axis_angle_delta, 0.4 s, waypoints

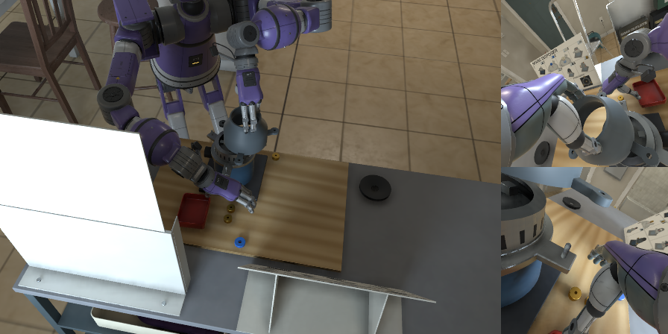R 633 -87 66, -11 9 -99, 57 82 1, 96, tips 15 -23 117, 21 116 117, 4 117 119, -12 118 115. L 528 5 282, 0 -1 -100, -98 17 0, 81, tips 15 0 124, 24 -96 126, 6 -96 125, -11 -43 55. Base. Camera 1389 -337 1148, -60 25 -76, 38 93 1

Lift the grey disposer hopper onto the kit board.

right position: -2.6 1.4 9.0; rotation: -0.15 -0.05 -0.99 9.1; thumb: 0.0 0.0 0.0; index: 0.0 0.0 0.0; middle: 0.0 0.0 0.0; ring: 0.0 0.0 0.0
left position: 8.1 10.4 -1.7; rotation: -0.42 -0.57 0.70 0.6; gripper: 6.6; thumb: 0.2 -3.8 -0.4; index: -0.1 1.8 0.1; middle: 0.0 1.9 -0.2; ring: 0.0 0.0 0.0
base: 0.0 0.0 0.0
